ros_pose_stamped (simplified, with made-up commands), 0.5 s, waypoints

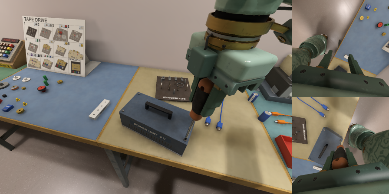R 379 -112 1074, 0 1 -100, -96 -28 0, 33. L 438 361 1124, 0 0 -100, 100 0 0, 50. Base. Head 0 43. Camera 203 0 1256, 73 0 -68, 0 -100 0
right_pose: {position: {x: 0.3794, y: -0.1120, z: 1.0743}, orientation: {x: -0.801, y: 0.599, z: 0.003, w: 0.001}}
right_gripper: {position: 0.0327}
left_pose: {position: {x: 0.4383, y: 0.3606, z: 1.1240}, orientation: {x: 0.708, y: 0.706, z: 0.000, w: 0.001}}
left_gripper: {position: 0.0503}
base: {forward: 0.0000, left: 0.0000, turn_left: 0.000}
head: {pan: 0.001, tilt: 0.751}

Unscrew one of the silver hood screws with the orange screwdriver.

right_pose: {position: {x: 0.3801, y: -0.1105, z: 1.0710}, orientation: {x: -0.996, y: 0.093, z: -0.001, w: 0.002}}
right_gripper: {position: 0.0003}
left_pose: {position: {x: 0.4387, y: 0.3606, z: 1.1240}, orientation: {x: 0.708, y: 0.706, z: 0.000, w: 0.001}}
